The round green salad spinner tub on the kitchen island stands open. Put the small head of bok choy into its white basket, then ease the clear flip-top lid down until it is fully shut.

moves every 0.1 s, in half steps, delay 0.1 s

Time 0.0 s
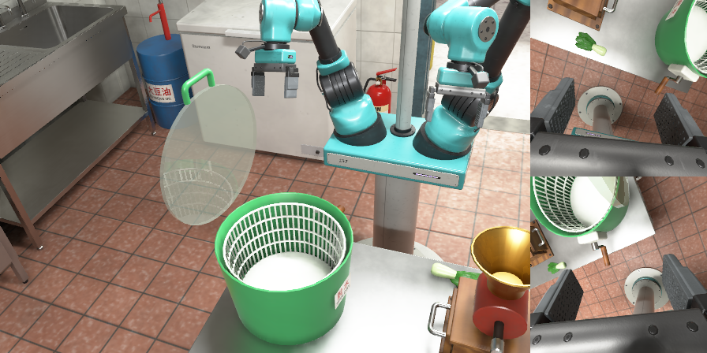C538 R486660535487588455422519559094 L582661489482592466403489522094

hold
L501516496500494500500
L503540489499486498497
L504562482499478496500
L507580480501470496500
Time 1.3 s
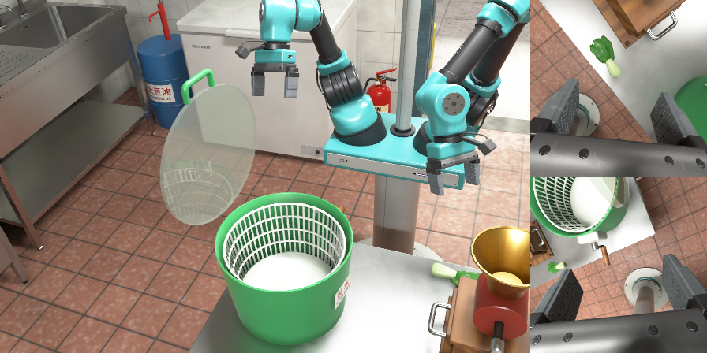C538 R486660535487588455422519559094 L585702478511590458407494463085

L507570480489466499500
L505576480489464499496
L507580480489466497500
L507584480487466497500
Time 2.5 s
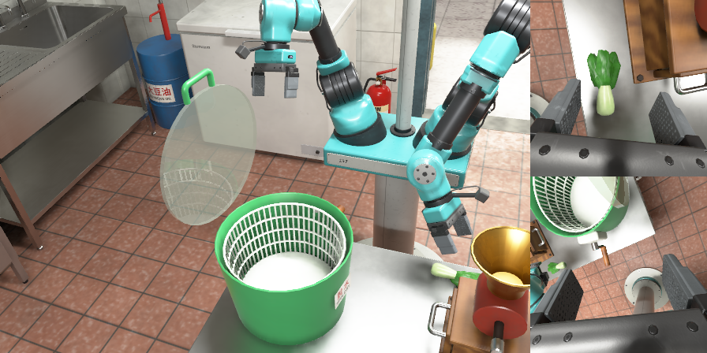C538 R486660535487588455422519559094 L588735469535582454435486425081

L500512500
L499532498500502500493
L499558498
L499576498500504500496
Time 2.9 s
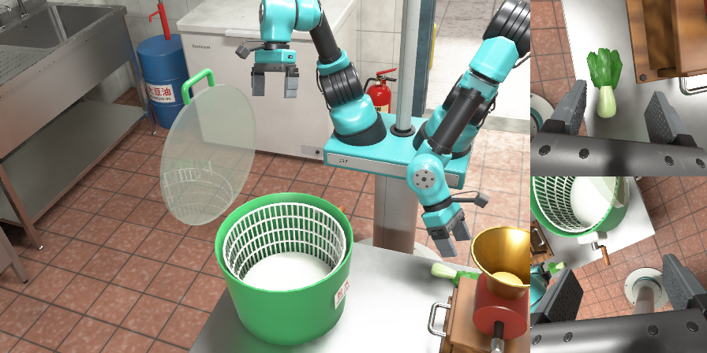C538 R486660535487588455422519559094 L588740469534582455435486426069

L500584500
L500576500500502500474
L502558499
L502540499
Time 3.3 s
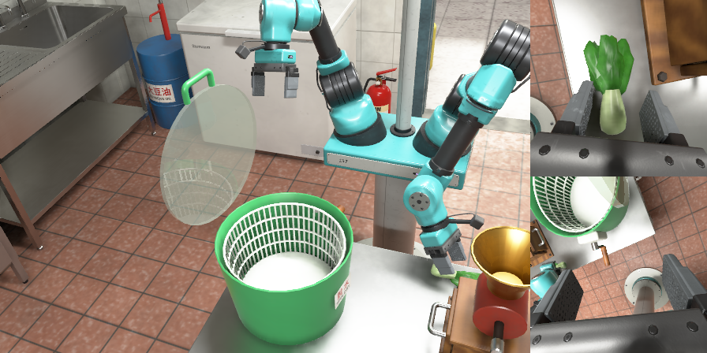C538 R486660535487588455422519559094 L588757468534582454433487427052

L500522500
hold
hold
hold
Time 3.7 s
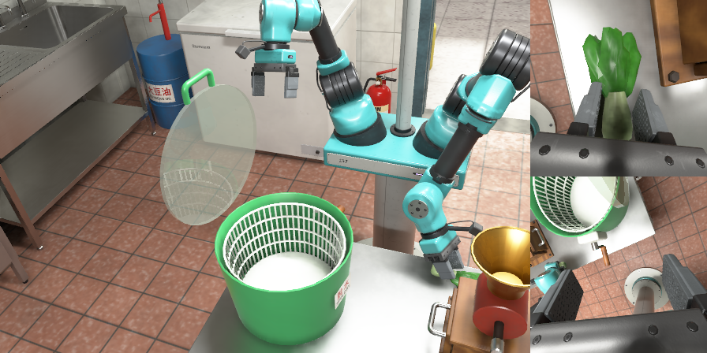C538 R486660535487588455422519559094 L588762469534582454433486427039

hold
L500500500500500500496
hold
L500500500500500500496
L500500500500500500496
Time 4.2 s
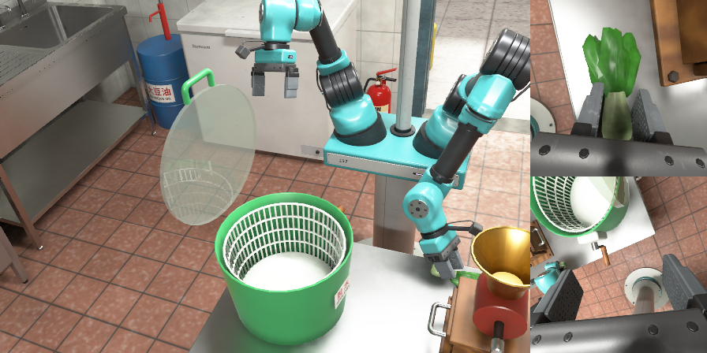C538 R486660535487588455422519559094 L588761469534582454433486427033

L500500500500500500496
L500500500500500500496
hold
L500500500500500500496
L501494502
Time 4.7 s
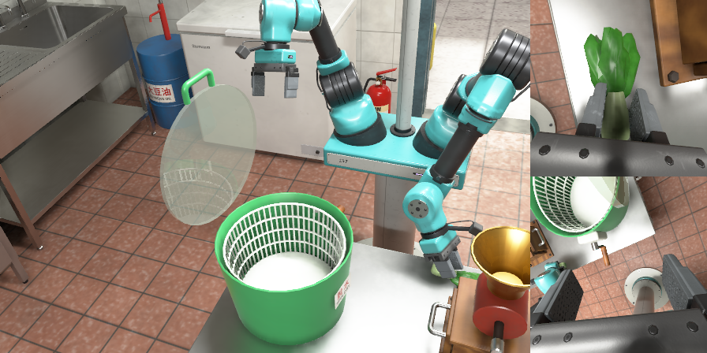C538 R486660535487588455422519559094 L588761469534582454433486427029

L504474509500500500506
L509448518
L509422525
L507404525500502500500
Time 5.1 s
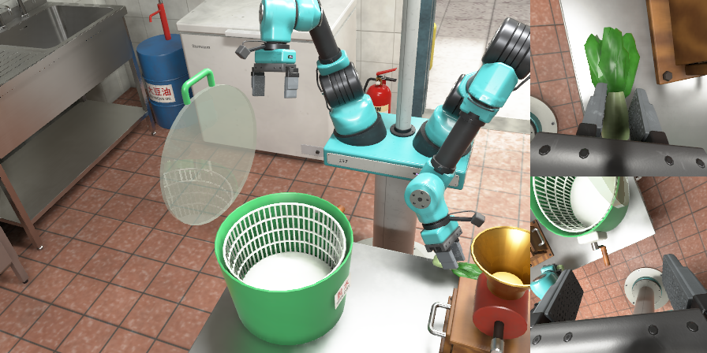C538 R486660535488588455422519559094 L589753471534582454433486427028

L497396519502506501506
L490394511504512501500
L482392503507520502500
L477396498507528502500
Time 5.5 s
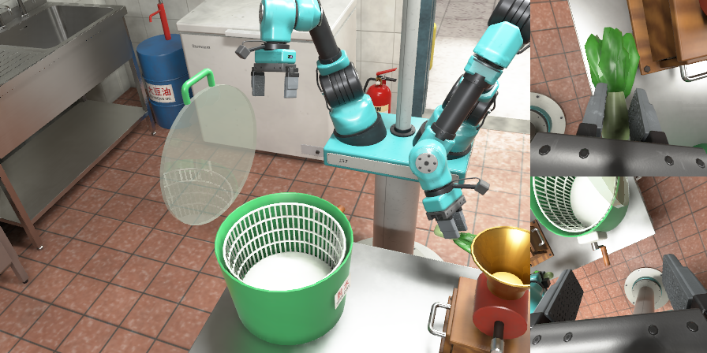C538 R486660535488588455422519559094 L588730475529583453428487431028

L472396495507532504500
L465400495507534504500
L455410493507536502500
L444422492505536503500
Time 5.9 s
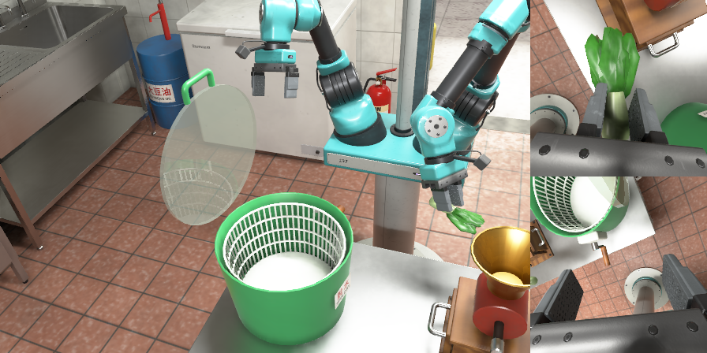C538 R486660535488588455422519559094 L582708474515587453414488450028

L431436489503538503500
L420452488503538503500
L412470488503536503500
L410484489500536506500
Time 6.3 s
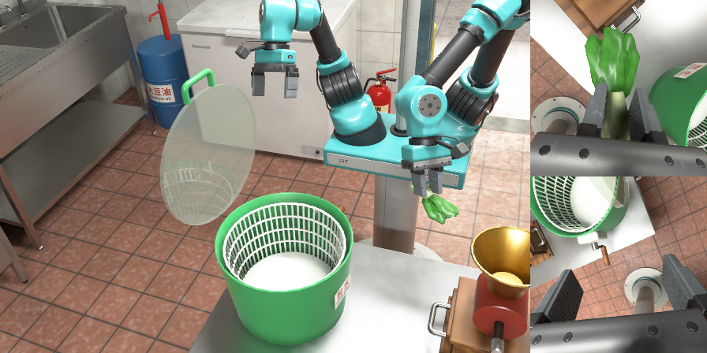C538 R486660535487588455422519559094 L565695472500589454404487476028

L408496487498536507500
L408502487497536505500
L408504487497536505500
L408504487495536505500
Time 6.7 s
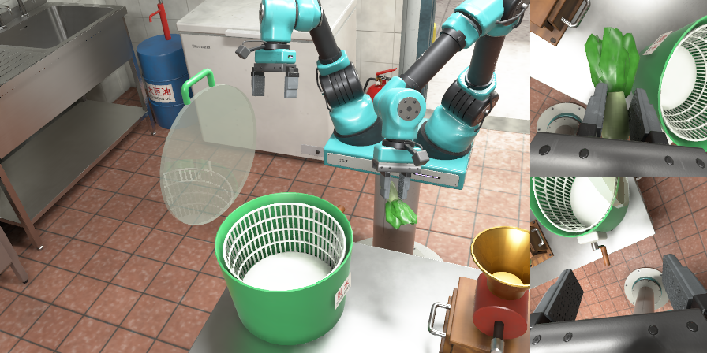C538 R486660535487588455422519559094 L545695469484588455401484503028

L408504487495536505500
L406504488493536506500
L404504488491536506500
L403504486491534506500
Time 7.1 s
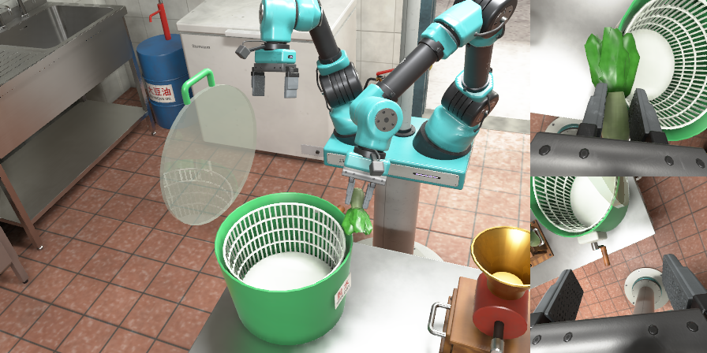C538 R486660535487588455422519559094 L524696467468585458407481531028

L399504487489534507500
L395504486489534505500
L393502487487532506500
L395504486487530507500
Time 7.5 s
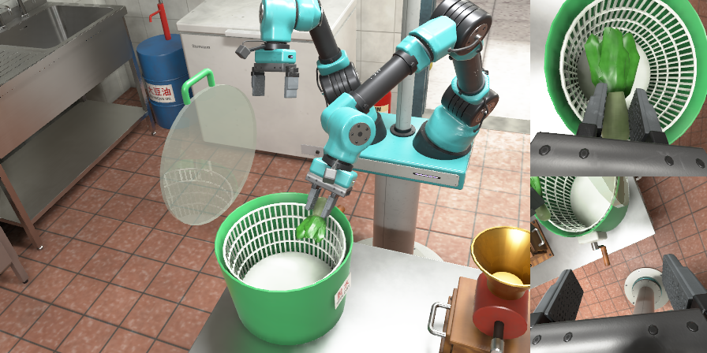C538 R486660535487588455422519559094 L501696464455581462419480555028

L410502489489524507500
L429504490493518504500
L461502494
L491500498498502501500
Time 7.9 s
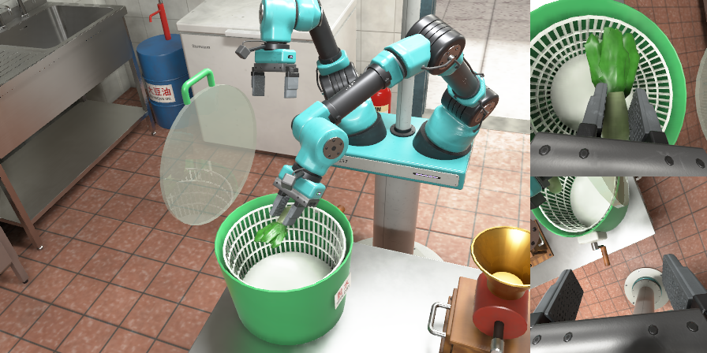C538 R486660535487588455422519559094 L483697462446577466430482569028

hold
hold
L499524498503500497500
L499550496507500494500
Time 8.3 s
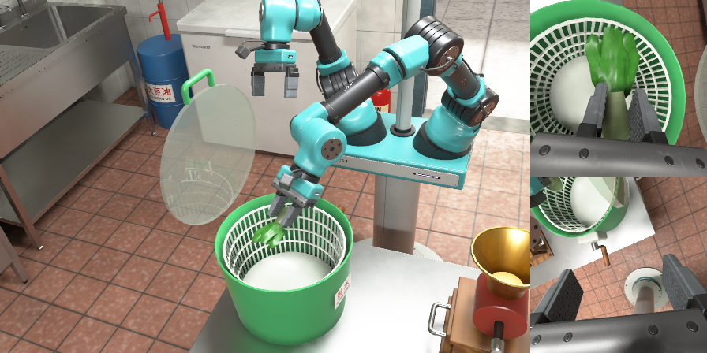C538 R486660535487588455422519559094 L483698462446576465430482569028

L498578492510502489500
L498592492513502486500
L498602492516502483500
L498602492516502481500
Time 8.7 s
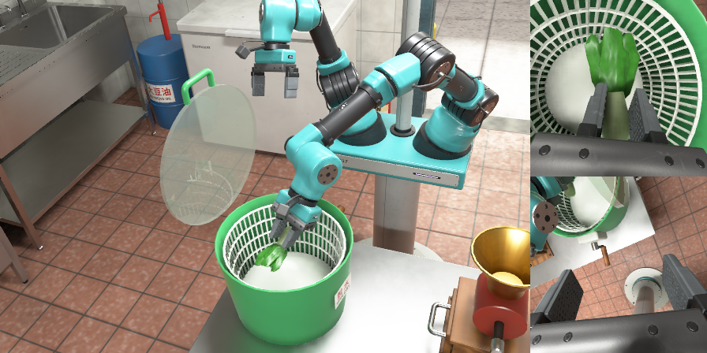C538 R486660535487588455422519559094 L483716460452584473429482568028

L498602492516502481500
L498600494514502484500
L498590494510502489500
L498580492506500492500
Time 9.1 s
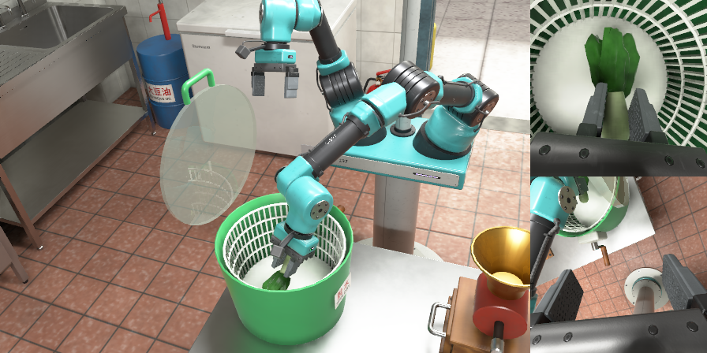C538 R486660535487588455422519559094 L482738459463592484428484568028

L498558494
L499538496500500500528
L499518498
hold
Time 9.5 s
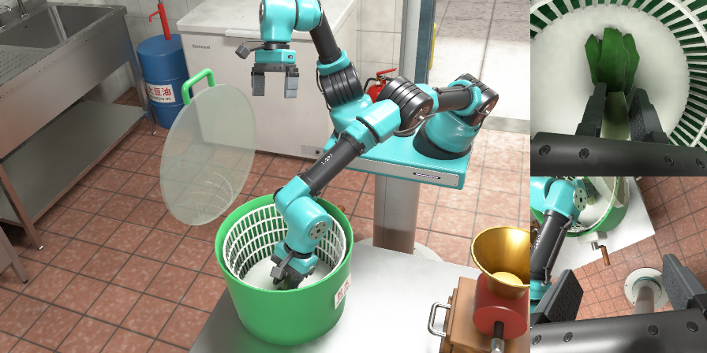C538 R486660535487588455422519559094 L482749457466593485428484567034

hold
hold
hold
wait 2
L501472502497500503500
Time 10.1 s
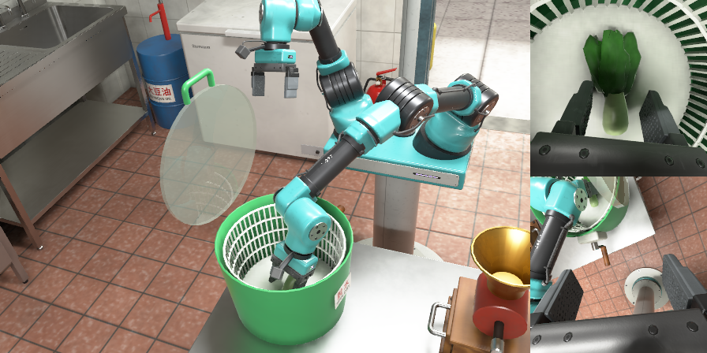C538 R486660535487588455422519559094 L482749457465593485428484567056

L501442504494500508500
L502412506489498511500
L502400508485498514500
L502388508484498519500
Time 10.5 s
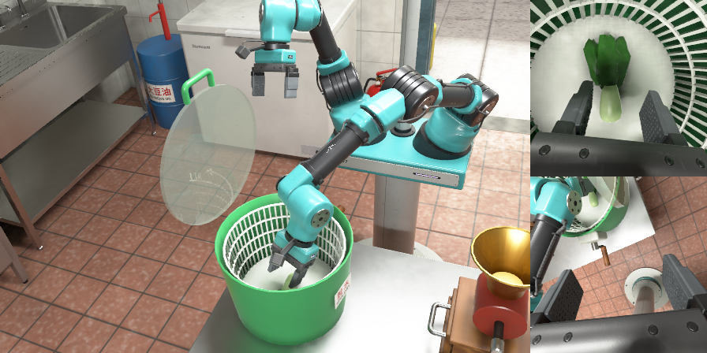C538 R486660535488588455422519559094 L482738458461590480428484568056

L502390508484498519500
L504388509484498519500
L513392509488498516500
L537402513492494510500
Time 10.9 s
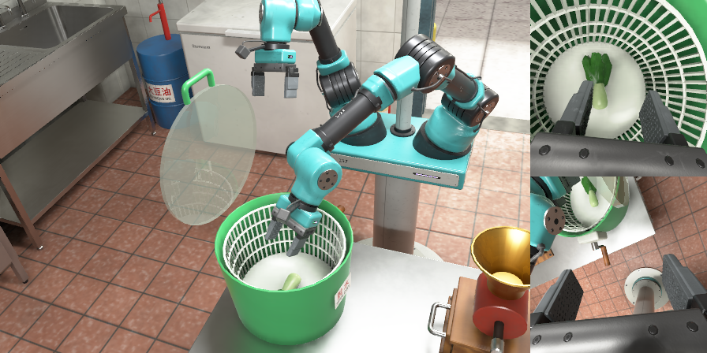C538 R486660535488588455422519559094 L483713460449580469430482569056

L560422517497492503500
L583446517498490501500
R501498504500500500490 L600472519502486499500
R505492526498500501500 L607490519504484499500
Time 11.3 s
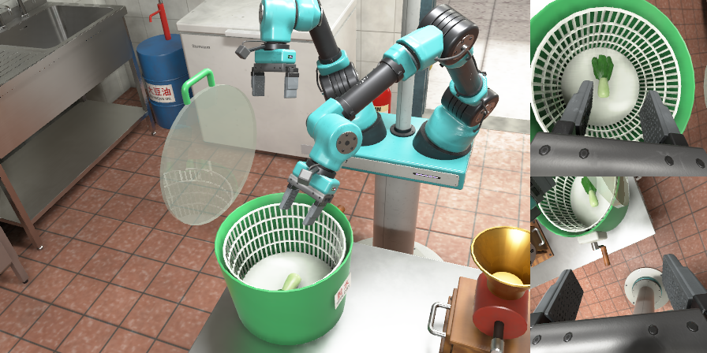C538 R486660535488588455422519559094 L495696463448577463427482566056

R503484551496498499472 L608496519501484498500
R485472562494498500500 L608500517501484498500
R465462555492498500472 L608500517501484498500
R441468505489496499500 L608500517501484498500
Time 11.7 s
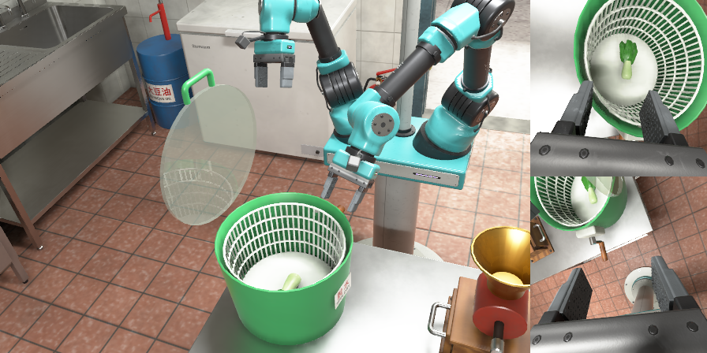C538 R485656545488587452421521558067 L519694467453578458419482556056

R426476454489496499472 L612498518501482498500
R421486422490496501500 L610500516502484499500
R426490416490496501472 L610498518502484499500
R426494410490496501500 L610500518502484499500
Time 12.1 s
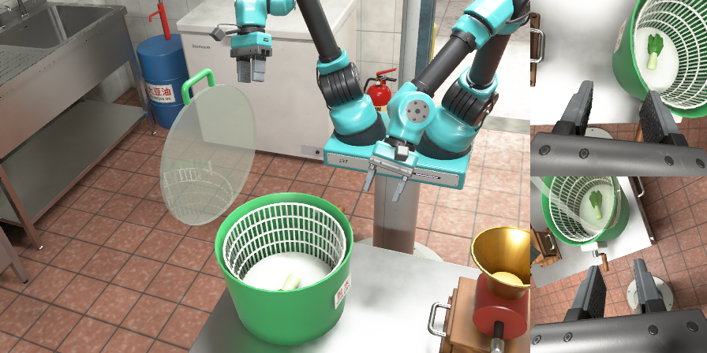C538 R471650538491583445420527553031 L544693471460578452412482545056

R429494413490498501478 L606500517501486498500
R438494423492498500500 L597500516501488498500
R451496441494498500500 L580498514500490500500
R472498464 L548498508
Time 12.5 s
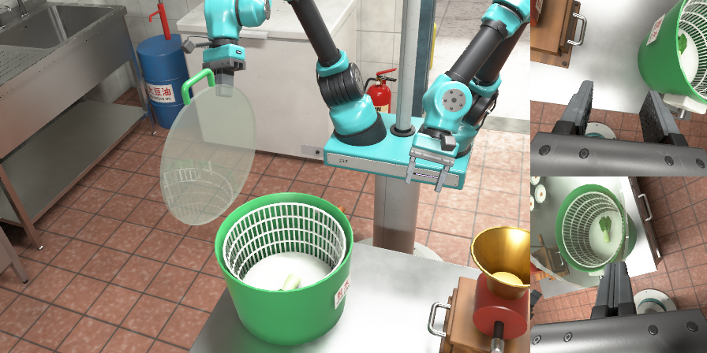C538 R456649521493579439418530549000 L567693475466579449408483535056

L515500502
R498500499
hold
R503500497
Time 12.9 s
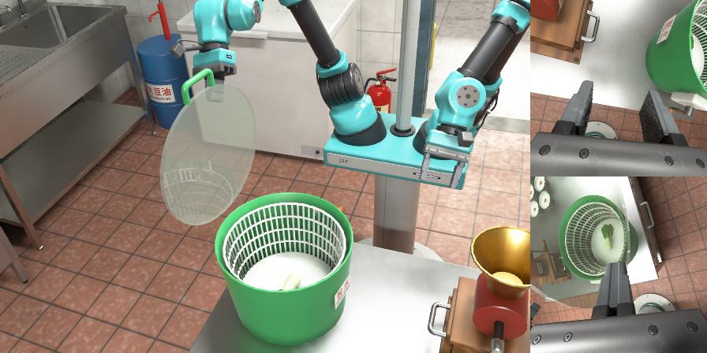C538 R452648516493578438418531548000 L573693476467579448407482533056

R518496489
R532492479
R541492475
R544494472
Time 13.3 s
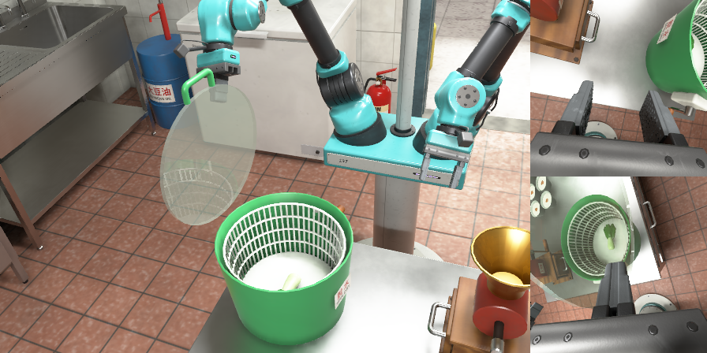C538 R456648514493578438418531549000 L573693476467579448407482533056

R550496468
R553498465498498501500
R562504459498496501500
R567510455
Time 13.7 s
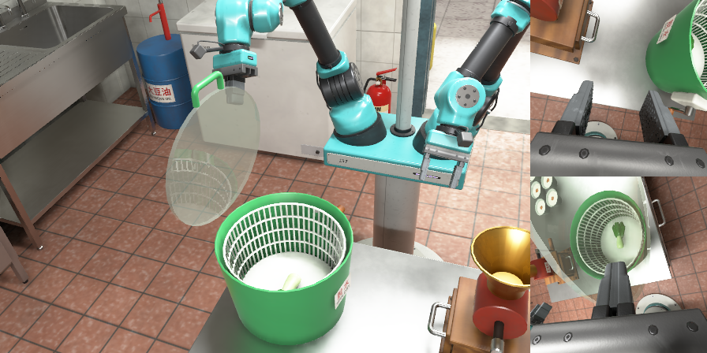C538 R466647507493578437418531548000 L573693476467579448407482533056

R572516452499496498500
R570520452499496498500
R570528452500496500500
R568536453500496500500
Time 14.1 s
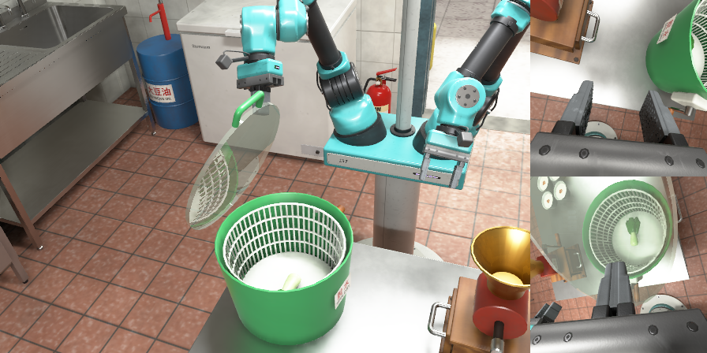C538 R481650497495578437417532546000 L573693476467579448407482533056

R565542456500496500500
R561546457498496499500
R556552462498496499500
R556560462500494500500
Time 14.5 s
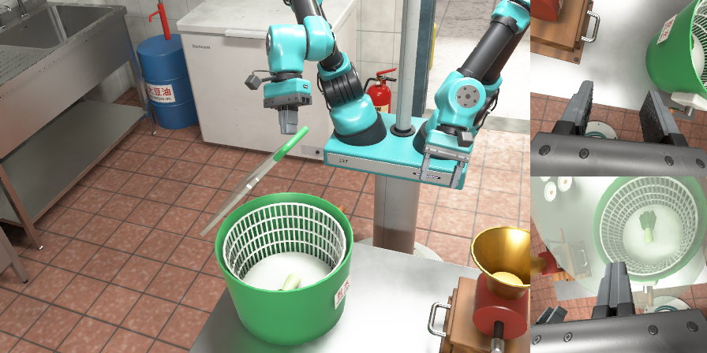C538 R496659487496577437416532543000 L573693476467579448407482533056

R551562466
R548566469500496500500
R542572472498496499500
R537574476498496499500
